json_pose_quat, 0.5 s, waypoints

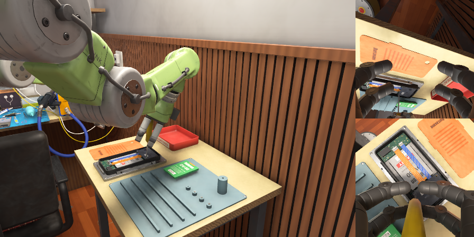R 497 120 896, -30 31 -90, 72 70 0, 8, tips 18 -12 131, 18 12 130, -18 12 130, -18 -12 131. L 505 324 896, 9 -41 -91, 98 22 0, 60, tips 18 38 139, 18 -38 139, -18 -38 138, -18 38 138. Base. Camera 116 -478 1218, 61 72 -34, 76 -65 0
{"right": {"position": [0.497, 0.120, 0.896], "rotation": [0.206, -0.381, -0.897, -0.086], "gripper": 0.008, "thumb": [0.018, -0.012, 0.131], "index": [0.018, 0.012, 0.130], "middle": [-0.018, 0.012, 0.130], "ring": [-0.018, -0.012, 0.131]}, "left": {"position": [0.505, 0.324, 0.896], "rotation": [0.169, 0.612, 0.761, -0.135], "gripper": 0.060, "thumb": [0.018, 0.038, 0.139], "index": [0.018, -0.038, 0.139], "middle": [-0.018, -0.038, 0.138], "ring": [-0.018, 0.038, 0.138]}, "base": [0.000, 0.000, 0.000]}

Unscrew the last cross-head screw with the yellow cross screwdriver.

{"right": {"position": [0.496, 0.121, 0.893], "index": [0.018, 0.012, 0.131], "middle": [-0.018, 0.013, 0.131]}, "left": {"middle": [-0.018, -0.038, 0.139], "ring": [-0.018, 0.038, 0.139]}}
